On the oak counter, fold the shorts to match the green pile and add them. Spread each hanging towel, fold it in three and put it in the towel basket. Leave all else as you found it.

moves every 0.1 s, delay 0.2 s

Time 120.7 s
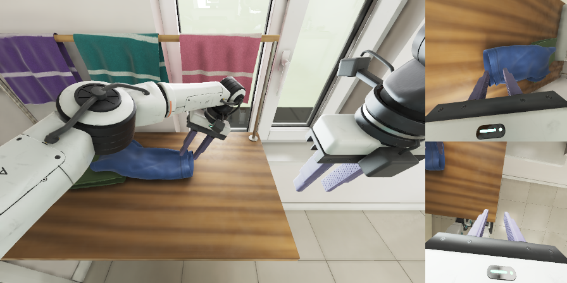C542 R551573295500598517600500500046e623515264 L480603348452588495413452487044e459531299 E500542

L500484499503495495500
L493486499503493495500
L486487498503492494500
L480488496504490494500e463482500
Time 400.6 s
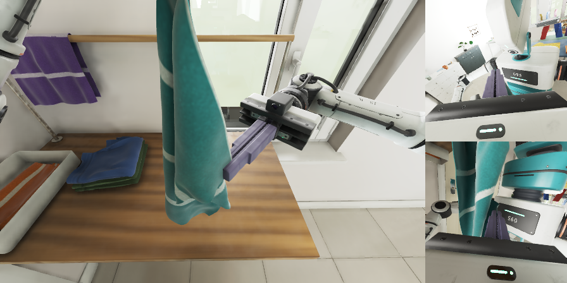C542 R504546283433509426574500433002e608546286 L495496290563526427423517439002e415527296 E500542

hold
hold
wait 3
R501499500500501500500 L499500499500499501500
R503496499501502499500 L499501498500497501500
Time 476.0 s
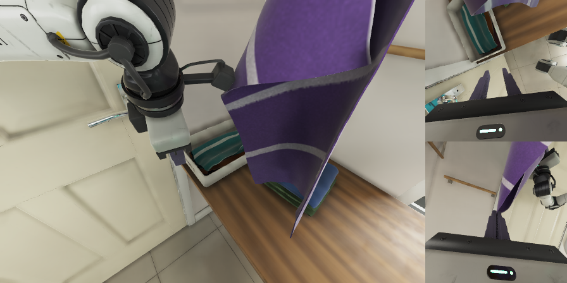C542 R532467304434528570431514429002e627502243 L481568314494594534533534412038e410508288 E500542

hold
hold
B499500500
B492500500
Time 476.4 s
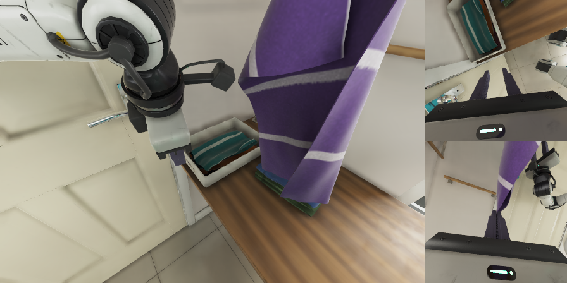C542 R532467304434528570431514429002e627502243 L481568314494594534533534412038e410508288 E500542

B479500500
B465500500
B454500500
B446500500
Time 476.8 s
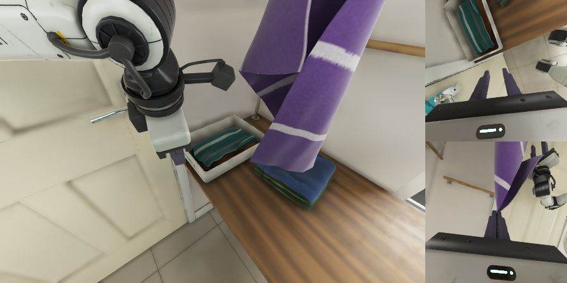C542 R532467305434528570431513429002e627502246 L481568314494594534533534412038e410508290 E500542

B442500500
B442500500
B447500500
B455500500
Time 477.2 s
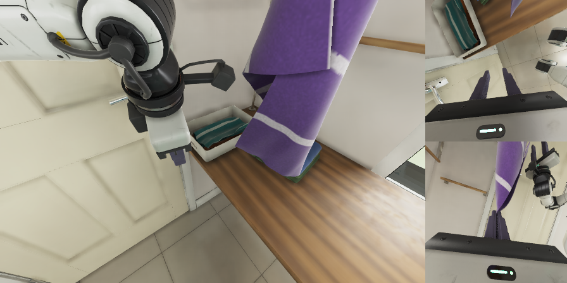C542 R532466304434528570431514429002e627502244 L481568314494594534533534412038e410508288 E500542

L500501501 B466500500
B479500500
hold
B501500494
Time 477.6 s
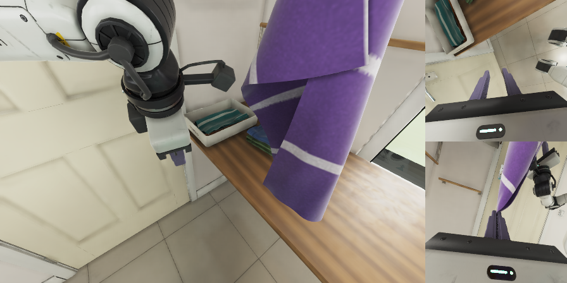C542 R532466304434527570431514429002e627502244 L481568314494594534533534412038e410508289 E500542

B504500485
B505500475
B506500466
R501500500 B507500457
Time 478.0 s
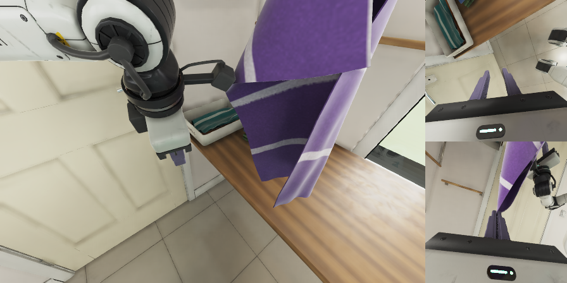C542 R532467304434528570431514429002e627502243 L481568314494594534533534412038e410508288 E500542

L501500500 B508499450
B509499443
R501500500 L501500500 B510499436
R500500500500501500500 B512499430
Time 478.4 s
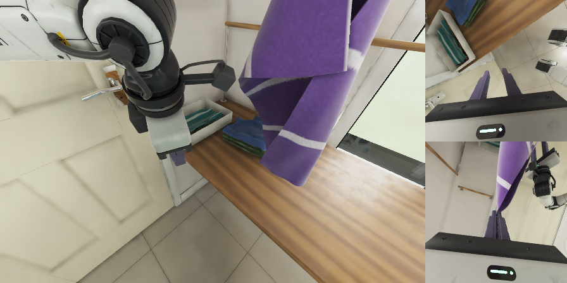C542 R532467304434528570431514429002e627502243 L481568314494594534533534412038e410508288 E500542

B513499427
B513499424
R501500500 B513499422
B513499422
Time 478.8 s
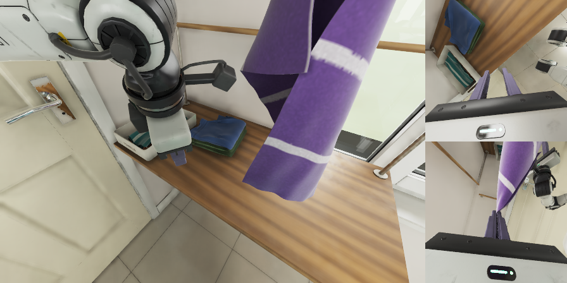C542 R532467304435528570430514430002e627502243 L481568314494594534533534412038e410508288 E500542

B513499423
B513500425
B513500428
R499500500 B512499433
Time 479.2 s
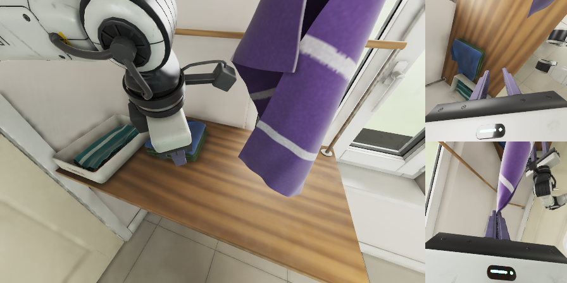C542 R533467304434528570430514430002e627502243 L481568314494594534533534412038e410508288 E500542

B511499439
B509499445
B508500452
B507500461
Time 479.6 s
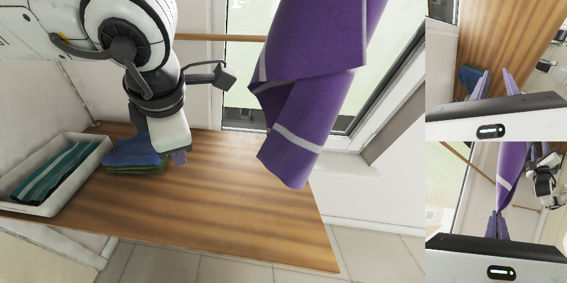C542 R532467304434528570430514430002e627502243 L481568314494594534533534412038e410508288 E500542

R499500500 B506500470
B504500479
L499500500 B502500488
R499500500
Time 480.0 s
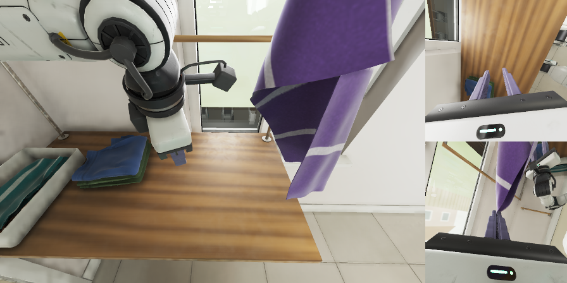C542 R532467304434528570430514430002e627502243 L481568314494594534533534412038e410508288 E500542

hold
hold
hold
hold
